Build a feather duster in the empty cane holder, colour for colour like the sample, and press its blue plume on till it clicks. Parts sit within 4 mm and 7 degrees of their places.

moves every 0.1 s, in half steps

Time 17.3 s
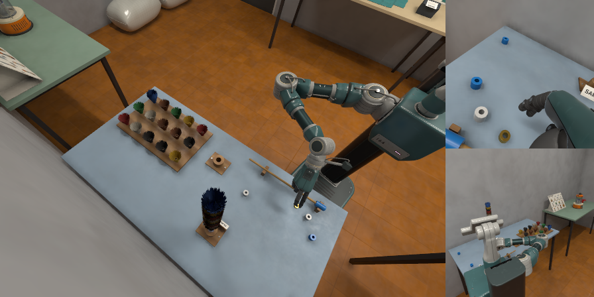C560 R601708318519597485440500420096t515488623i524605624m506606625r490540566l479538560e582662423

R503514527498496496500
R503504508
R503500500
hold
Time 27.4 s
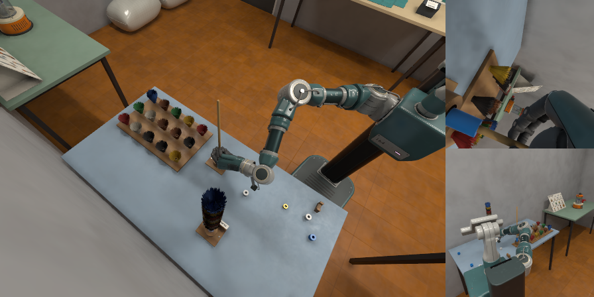C560 R511692357471531591405501469006t514536624i523556626m506557626r490542557l478541552e579640389

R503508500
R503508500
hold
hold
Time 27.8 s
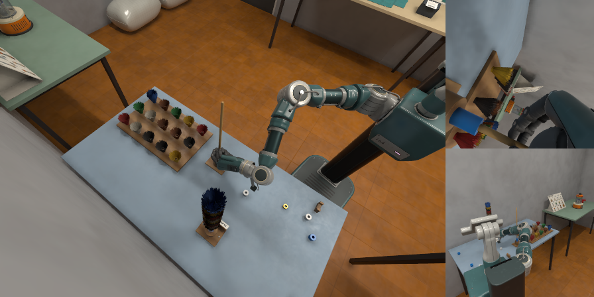C560 R511694357471531591405501469006t514536624i523556626m506557626r490542557l478541552e579641389

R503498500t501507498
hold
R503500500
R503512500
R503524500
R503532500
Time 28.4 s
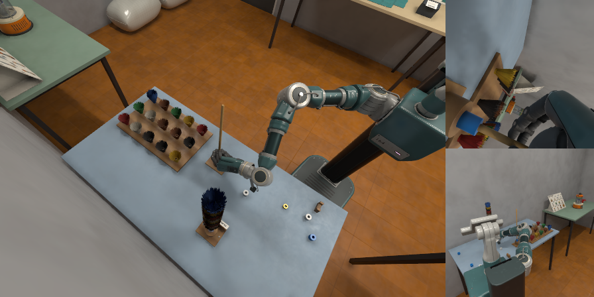C560 R511697356471531591405501469006t515536624i523556626m506557626r490542557l478541552e579643388

R502530501
R502518501
hold
hold
hold
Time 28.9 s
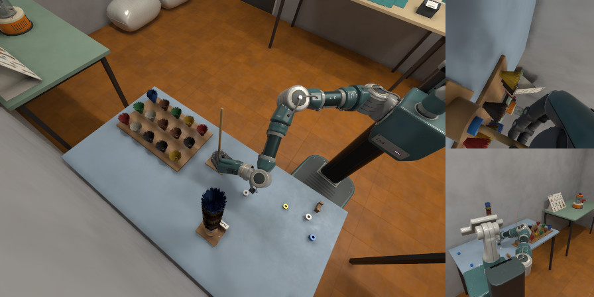C560 R511701356471531591405501469006t514535624i523556626m506557626r490542557l478541552e579645387

Rt501504499i500498499m500498499
Rt501500500i500501500m500499500
Rt500499500m500501500
Rt500499500i500502500m500502500
Rt500498500i500502500m500503500
Rt500497500i500503500m500503500
Rt501492500i500509500m500508500r500498502l500499502
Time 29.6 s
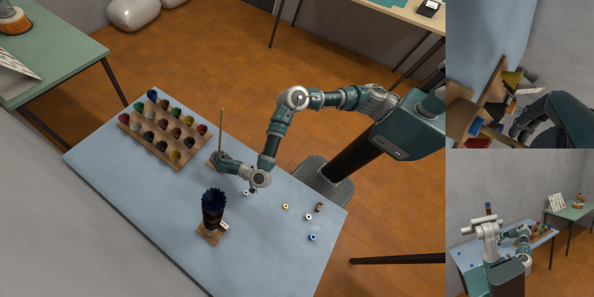C560 R511701357471531591405501469012t514533624i523559626m507560626r490542557l478541552e579645387

Rt501488500i500513500m500513500r500499504l500499504
Rt501489500i500513500m500512500l500499503
Rr500500502
Rr500500502l500500502
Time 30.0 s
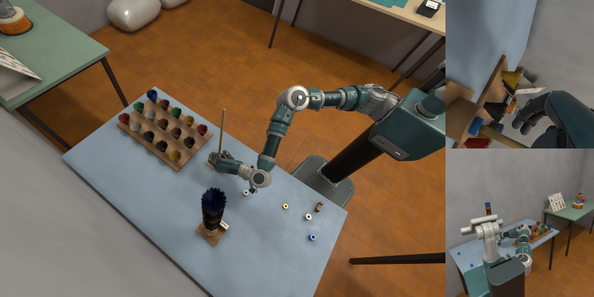C560 R511701357471531591405501469038t515521624i523574626m507573626r490541561l478540556e579645387

hold
Rr500500502
Rr500500502l501500502
hold
Rr500500502
R503496500l500499501
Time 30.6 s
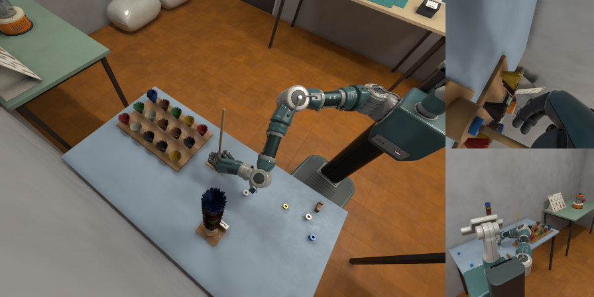C560 R511701357471531591405501469040t515519624i523575626m507574626r490541565l479540559e579645387

Rr500499501
R507494492t500495500i500504500m500505500
R511490478t500490500i500510500m500510500
R514482462
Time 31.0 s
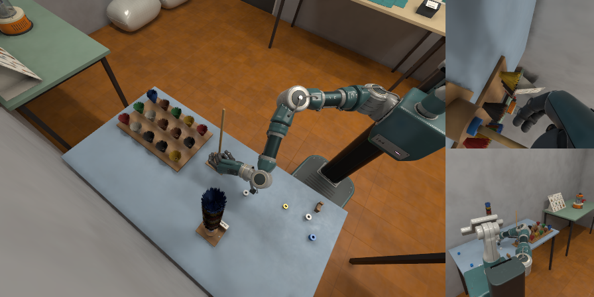C560 R512700355471531591405501469050t515515625i523579626m507579626r490540566l478539560e579645386

R518474452
R519470453
R520470456
R513476469
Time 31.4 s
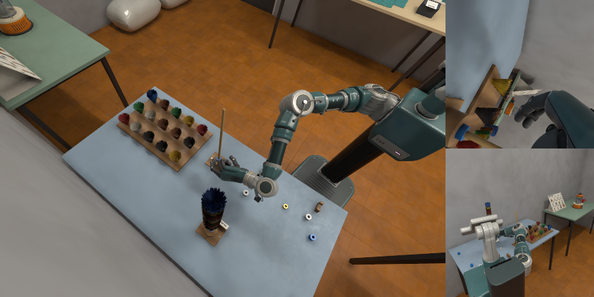C560 R515695345471531591405501469060t515510625i523585626m507584626r490540566l478539560e580643379

R507486485
hold
hold
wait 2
Rt500499500i500501500m500500499
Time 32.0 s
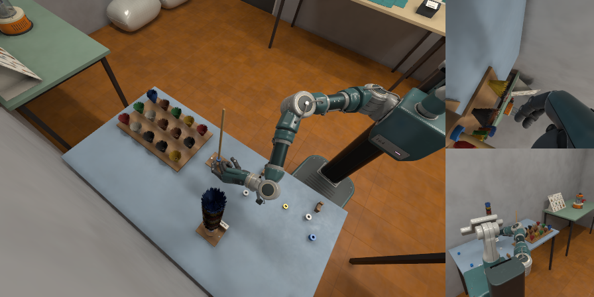C560 R516693343471531591405501469060t515510625i523585626m507584626r490540566l478539560e581642377

Rt500494501i498506501m499489496
Rt500487500i495514500m498469480
Rt500483499i494517498m499464463
Rt500485498i494513497m501475460
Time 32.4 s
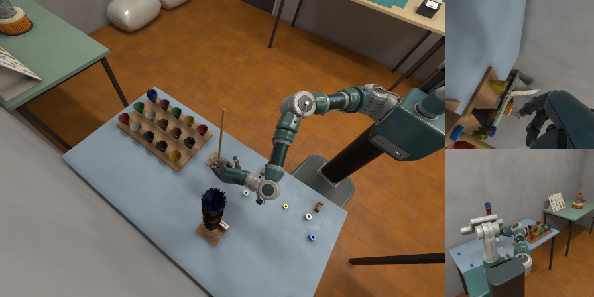C560 R516693343471531591405501469066t515494624i518601625m505548595r490540566l478539560e581642377

hold
hold
Rm500500494
hold
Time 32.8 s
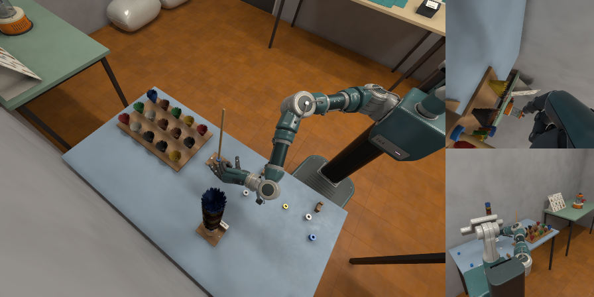C560 R516693343471531591405501469071t515488623i515605624m506543577r490540566l478539560e581642377

hold
hold
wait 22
R511500491484504500500
R519500482470508501500
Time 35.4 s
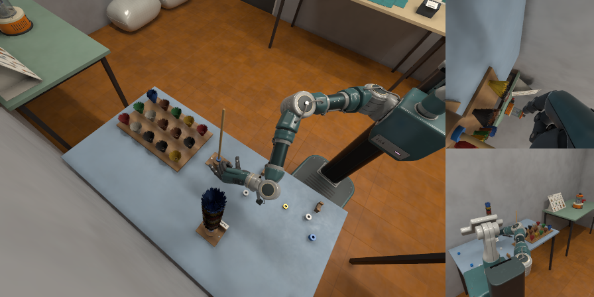C560 R516693342472534590405500470071t515488623i515605624m506544575r490540566l478539560e581642378

R521500479465510501500
R523502480463512500500
R521504481462512501500
R523504483462512501500t500502501i500491502
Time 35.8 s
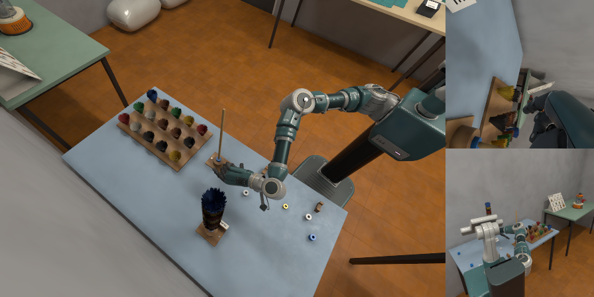C560 R520695338478557579403492479071t515488623i515605624m506544575r490540566l478539560e580642380

R523506483462510501500t500507501i500486502
R523506483465510501500t500512501i500484501
R523508486465510501500t500513501i500488500
R523508486462512501500i500489500
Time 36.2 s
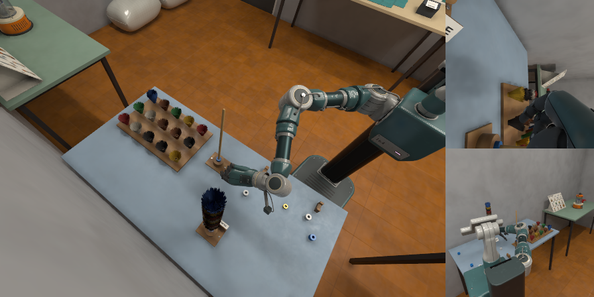C560 R525698333483576563402487489051t515499626i515587625m506544575r490540566l478539560e579642384

R522510487462512501500i500488500
R523510488463512500500t500503498i500495500
R523512488463510500500t500508499i500495500
R523512488463510500500t500510500
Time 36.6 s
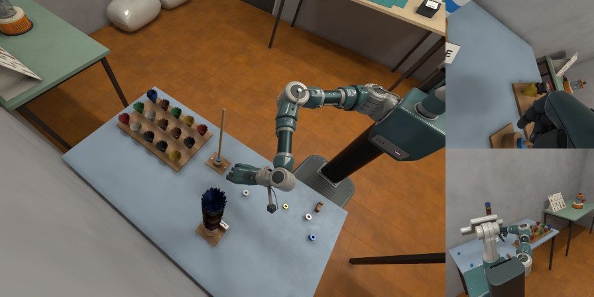C560 R529701330487590541401485501038t515507624i515578626m506544575r490540566l478539560e578644390

R522514490465510501500t500511500
R522516490465512501500t500503500i500495499m500500499
R523518491462512501500i499500500m501500500
R522518493462510501500t500499500
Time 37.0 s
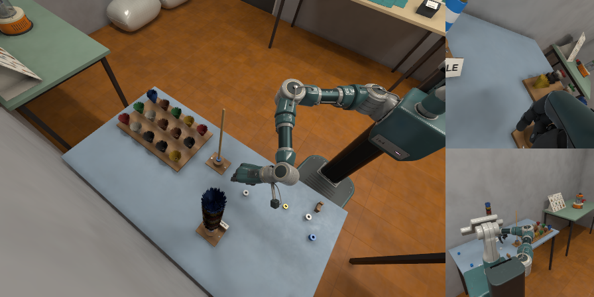C560 R534705327488598517402486513029t515515624i515574625m506543574r490540566l478539560e578647397

R524518494463510500500t500505500i500497500m500500499l501500499
R524518494463510500500t500502500i501500500m499500500l501500500
R524520494462512501500t500503500i500501500
R522522496462512501500m500500501
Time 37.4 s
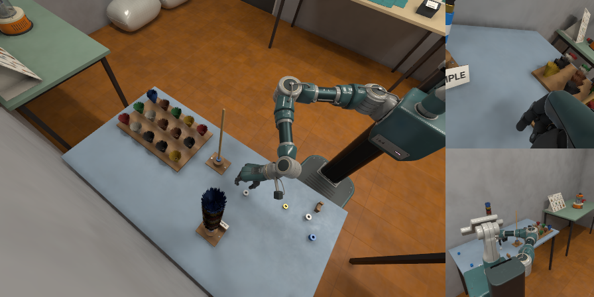C560 R538708325488599494403489523026t515517624i515574625m506543574r490540566l479539559e578652405

R522524496465510501500
R521524497465510501500
R521524500463510500500
R521524500465510501500
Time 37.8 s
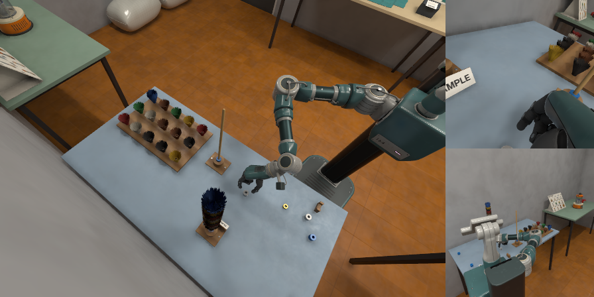C560 R542714323485593466406497534026t515518624i515575625m506543574r490540566l479539559e579656412

R513516501477506502500
R506506500
hold
hold
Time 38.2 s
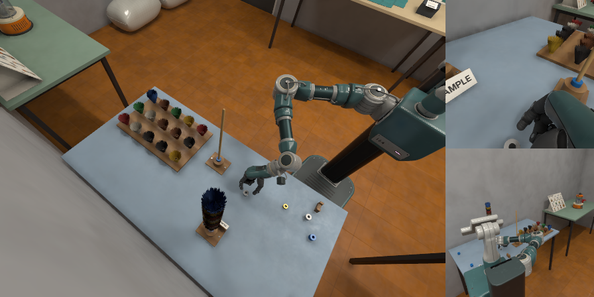C560 R543716322483589458407500537026t515518624i515575625m506543574r490540566l479539559e580658415

R498512499
R497526497
R497536497
R501532498500500500500
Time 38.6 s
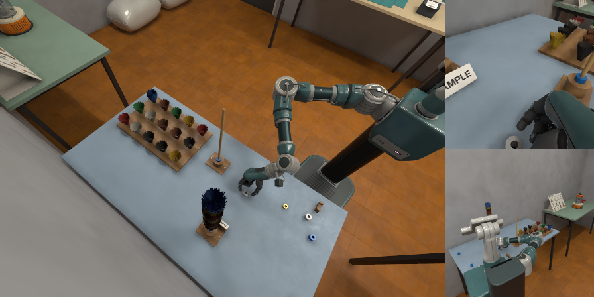C560 R543721322483589458407500536026t515518624i515575625m506543574r490540566l479539559e580660414

R503520500
hold
hold
Rt500503500i500497500
Rt500505500i500495500
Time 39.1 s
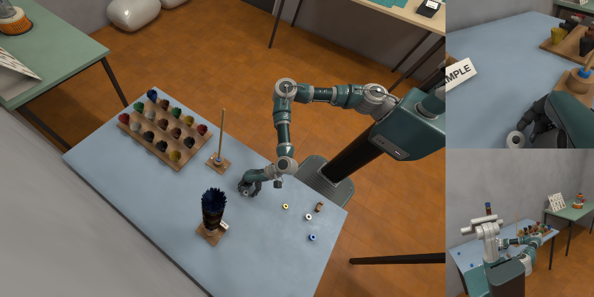C560 R543724322483589458407500537025t515519624i515575625m506543574r490540566l479539559e580661413

Rt500505500i500494500
Rt500505500i500494500
Rt500504500i500494500
Rt500504500i500494500
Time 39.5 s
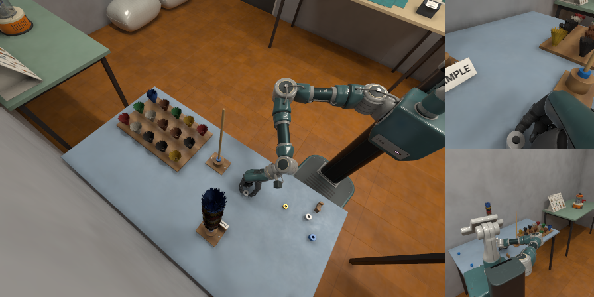C560 R543724322483589458407500537016t515524625i515568626m506543574r490540566l479539559e580661413

Rt500504500i500494500
Rt500505500i501494500
Rt500502500
Rt500504498i501495498m500500499
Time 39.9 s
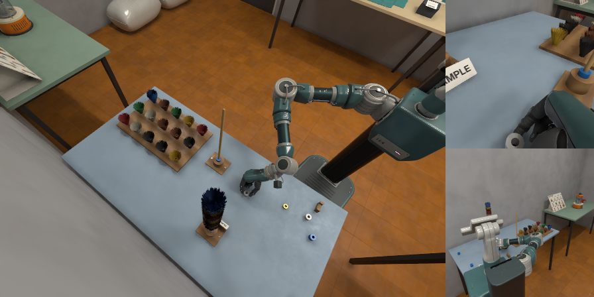C560 R543723322483589458407500537011t515528625i516563626m506543574r490540566l479539559e580661413

Rt500509498i501491497m500500497r500500497l500500498
Rt501510497
R502494501t501510498m500500497r500500497l501500497
R500476506m500500497r500500497
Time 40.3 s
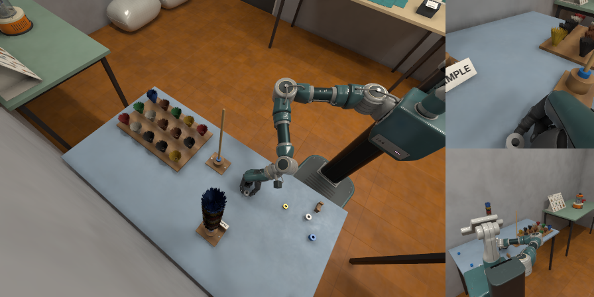C560 R543724322483589458407500537009t515528624i516562626m506543572r490540563l479539558e580661413

R499452513i501491497m500500497l501501497
R496428529m500500497r500500497
R492412543
R488402553t501509498m500500497r499500497l500500498
